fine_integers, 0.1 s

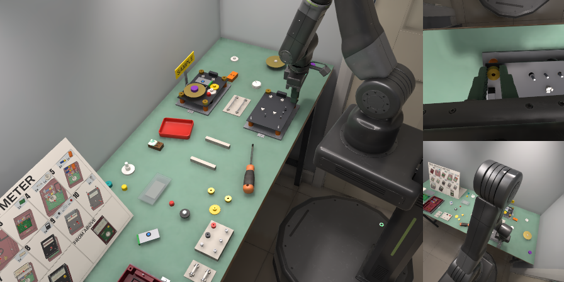R 349 -77 54, 0 0 -100, -21 98 0, 18. Base. Camera -84 888 947, 45 -51 -73, -79 -61 -5
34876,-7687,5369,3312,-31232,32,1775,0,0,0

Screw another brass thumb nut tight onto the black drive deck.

34922,-7621,5426,6959,-30621,26,3275,-11,17,0
